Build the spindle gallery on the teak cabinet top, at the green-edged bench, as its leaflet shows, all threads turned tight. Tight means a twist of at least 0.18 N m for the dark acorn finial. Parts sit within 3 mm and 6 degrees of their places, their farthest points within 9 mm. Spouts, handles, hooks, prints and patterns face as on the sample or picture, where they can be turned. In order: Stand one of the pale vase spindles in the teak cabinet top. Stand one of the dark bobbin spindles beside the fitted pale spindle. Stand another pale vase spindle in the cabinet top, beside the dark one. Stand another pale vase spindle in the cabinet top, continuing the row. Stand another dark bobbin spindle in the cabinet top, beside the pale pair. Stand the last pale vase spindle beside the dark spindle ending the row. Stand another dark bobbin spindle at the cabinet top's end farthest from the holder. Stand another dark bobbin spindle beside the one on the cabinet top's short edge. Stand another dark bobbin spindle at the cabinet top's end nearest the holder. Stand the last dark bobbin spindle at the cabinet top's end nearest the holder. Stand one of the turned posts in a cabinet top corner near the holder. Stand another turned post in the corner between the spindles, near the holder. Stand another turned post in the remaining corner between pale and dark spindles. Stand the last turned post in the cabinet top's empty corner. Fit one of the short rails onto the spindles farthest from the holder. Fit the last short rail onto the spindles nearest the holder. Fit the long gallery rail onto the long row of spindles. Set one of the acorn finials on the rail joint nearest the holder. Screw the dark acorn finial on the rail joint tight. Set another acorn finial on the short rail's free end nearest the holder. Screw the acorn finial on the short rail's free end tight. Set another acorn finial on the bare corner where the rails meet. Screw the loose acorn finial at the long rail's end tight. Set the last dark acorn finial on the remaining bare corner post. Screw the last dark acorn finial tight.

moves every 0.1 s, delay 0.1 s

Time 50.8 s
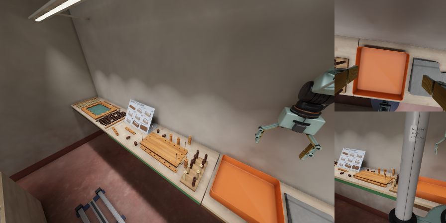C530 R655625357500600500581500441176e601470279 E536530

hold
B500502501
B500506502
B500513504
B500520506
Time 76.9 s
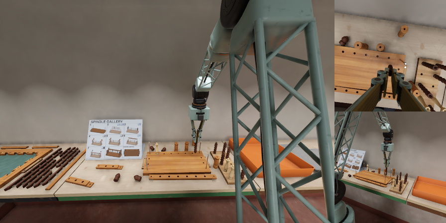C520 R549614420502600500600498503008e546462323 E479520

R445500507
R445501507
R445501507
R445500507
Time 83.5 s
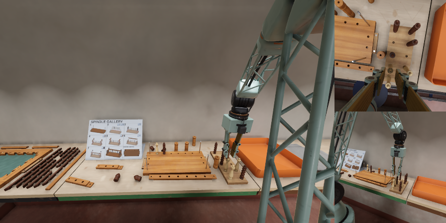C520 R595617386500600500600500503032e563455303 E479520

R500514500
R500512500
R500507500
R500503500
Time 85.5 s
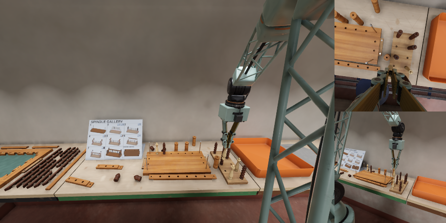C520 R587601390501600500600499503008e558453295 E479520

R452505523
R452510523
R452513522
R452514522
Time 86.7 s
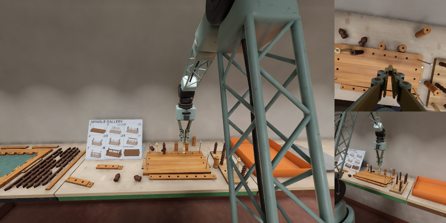C520 R530612416502600499600498503008e538461321 E479520

R456513521
R463511517
R473508512
R484505507
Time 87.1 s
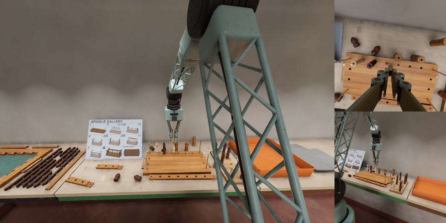C520 R511618425502600499600498503008e530466330 E479520

hold
hold
hold
hold
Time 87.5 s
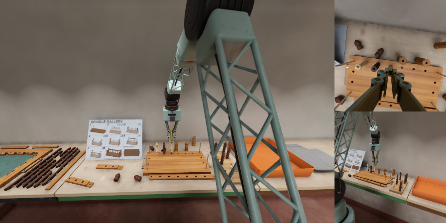C520 R508618427500600500600500503008e528467332 E479520

R500506500
R500511500
R499515500
R499513500
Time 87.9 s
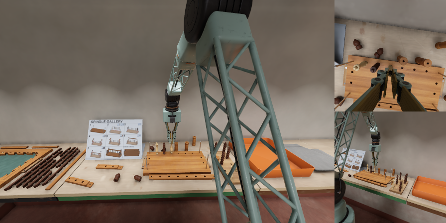C520 R508622426500600499600500503008e528468333 E479520

R500513500
R501515500
R500512500
hold
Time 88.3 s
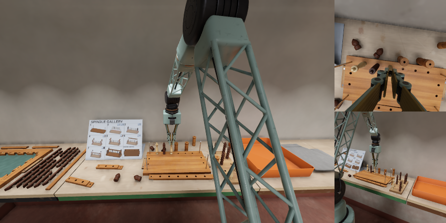C520 R508624427500600500600500503009e528469335 E479520

hold
R500508500
R500505500
R500503500
R500501500500500500510
R500501500500500500505
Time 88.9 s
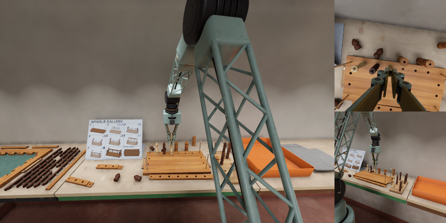C520 R508624427500600500600500503008e528469335 E479520

hold
hold
R500500500500500500519
R500493500
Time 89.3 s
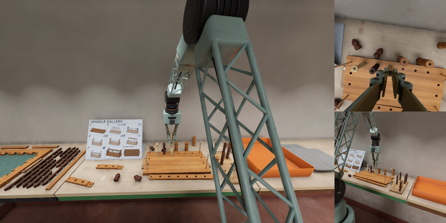C520 R508624427500600500600500503013e528469335 E479520

R502485498
R514478491
R527479483
R539485476
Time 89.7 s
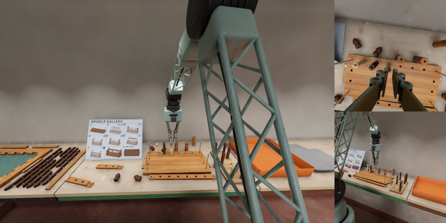C520 R512618424500600500600500503014e530466330 E479520

R544492473
R547496471
R547497471
R547498471
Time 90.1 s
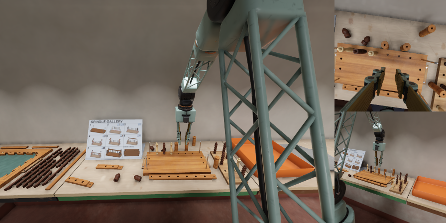C520 R530614413499600501600501503032e539460319 E479520

R547498471
R548497470
R547497471
R547497471
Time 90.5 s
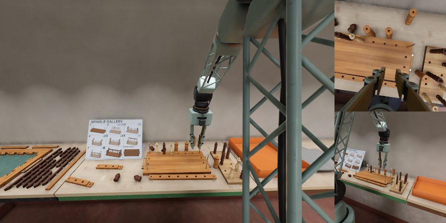C520 R550613401498600501600502503032e546456308 E479520

R547497471
R547497471
R547498471
R547498471
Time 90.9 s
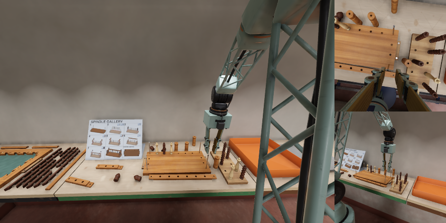C520 R570612388498600501600502503032e553453298 E479520

R547498471
R545500472
R541504475
R529510483
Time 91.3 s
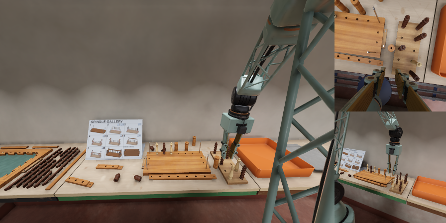C520 R589612376498600501600502503032e558452291 E479520

R516513490
R506510497
hold
R500500500
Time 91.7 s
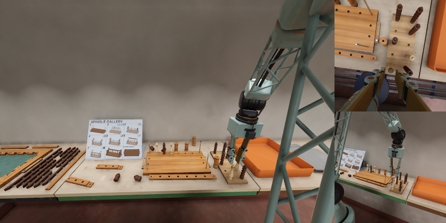C520 R595616373499600500600501503032e561452292 E479520

hold
hold
hold
R501505500
R501510500
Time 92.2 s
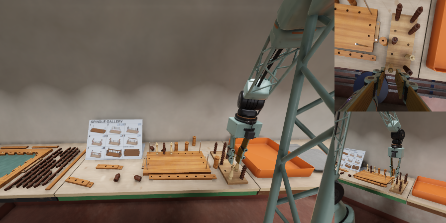C520 R595615373500600500600500503032e560452292 E479520

R501514501
R500515500
R500514500
R500512500
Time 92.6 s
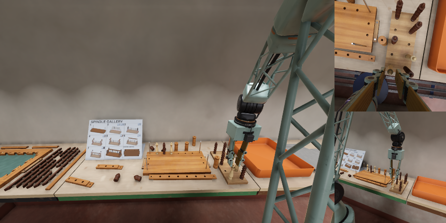C520 R595621373500600500600500503032e562453296 E479520

R500507500
hold
hold
R500500500500500500468
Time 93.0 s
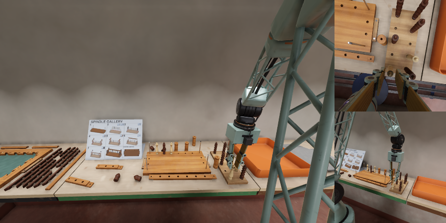C520 R595624373500600500600500503032e563454298 E479520

hold
hold
hold
hold
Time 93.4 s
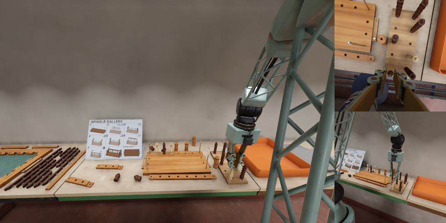C520 R595624373500600500600500503015e563454298 E479520

hold
R500499500
R500492500
R500483500
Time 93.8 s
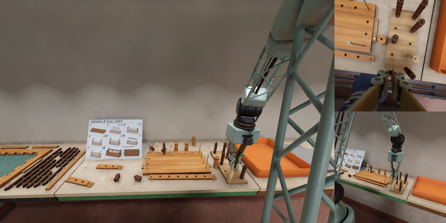C520 R595624373500600500600500503008e563454298 E479520

R499470500
R497461502
R493453505
R488452509
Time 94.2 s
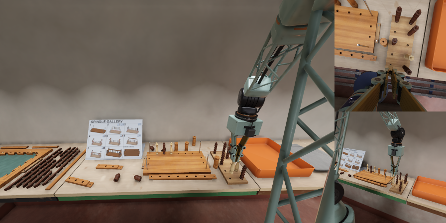C520 R595610373501600501600499503008e559452290 E479520

R480455515
R473462520
R466472526
R462481529
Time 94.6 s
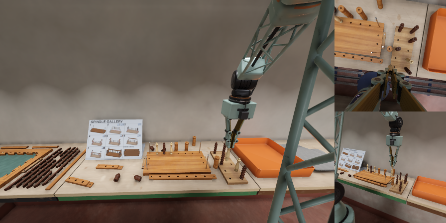C520 R586592380502600500600498503008e554450282 E479520

R458491531
R457499532
R457506533
R457509532
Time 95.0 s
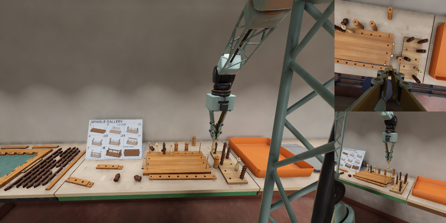C520 R568588393502600499600498503008e551451288 E479520

R457512531
R457513531
R458515532
R458515532
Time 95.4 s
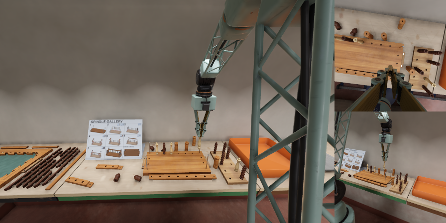C520 R551593406502600499600498503008e547454300 E479520

R458516531
R459519530
R461524529
R464530526
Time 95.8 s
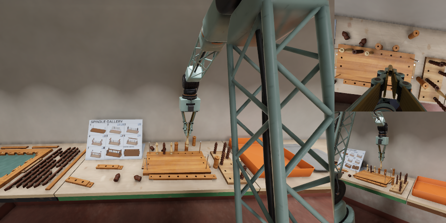C520 R534600418502600498600498503008e541458314 E479520

R471535522
R479538516
R489533508
R495524503
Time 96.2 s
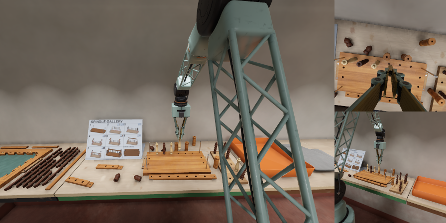C520 R523614427501600498600499503008e535465328 E479520

R499512500
hold
hold
hold
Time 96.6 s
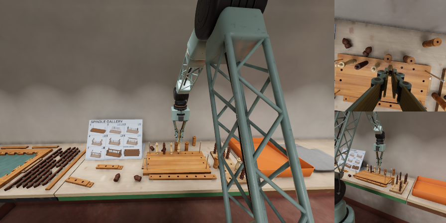C520 R522618427500600500600500503008e535466331 E479520

R500506500
R500512499
R500515500
R500514500
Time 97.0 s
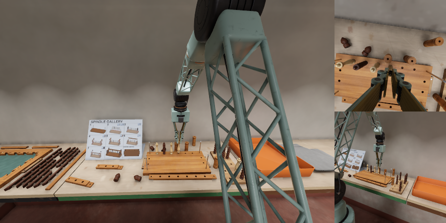C520 R522622427500600499600500503008e535467332 E479520

R500513500
R499514500
R499510500
R500510500
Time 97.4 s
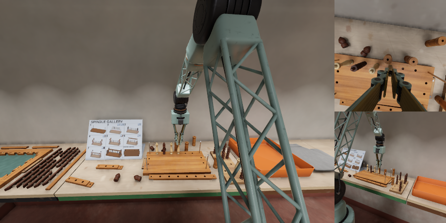C520 R522624427500600500600500503009e534468335 E479520

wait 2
R500507500
R500505500
R500503500
R500501500500500500510
R500501500500500500505
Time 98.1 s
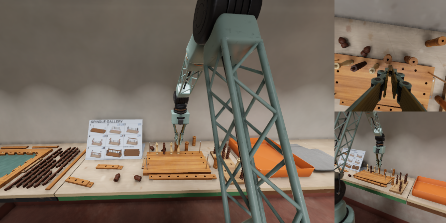C520 R522624427500600500600500503008e535468334 E479520

hold
hold
R500500500500500500519
R500494500
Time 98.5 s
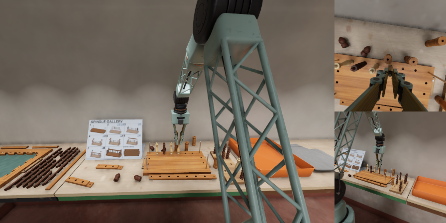C520 R522624427500600500600500503013e535468334 E479520

R502486501
R512479501
R526478500
R539484500
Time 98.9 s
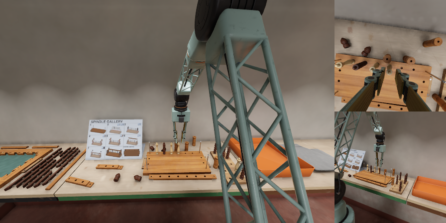C520 R524619427500600500600500503032e536466331 E479520

R547491500
R551496501
R552497500
R551497501
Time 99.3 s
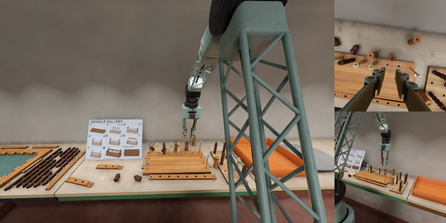C520 R543614427499600500600501503032e544465329 E479520

R551497501
R551497501
R552497500
R552497500
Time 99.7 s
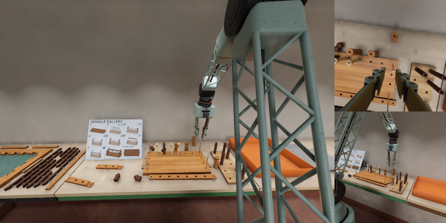C520 R564613427498600500600502503032e554465328 E479520

R551497500
R547500501
R542505501
R529510501
